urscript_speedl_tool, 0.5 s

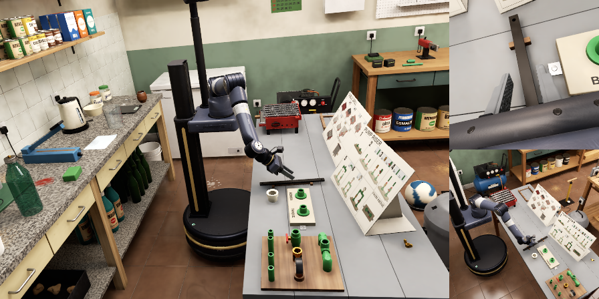R 226 856 1406, 74 67 -2, -3 0 -100, 36. Base. Camera 914, -5 44 90, 99 10 0

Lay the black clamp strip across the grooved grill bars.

speedl(in_tool([-0.023, -0.004, 0.025, 0.00, 0.00, 0.00]), a=5)
rq_move(172)
set_base([0.000, 0.000, 0.000])
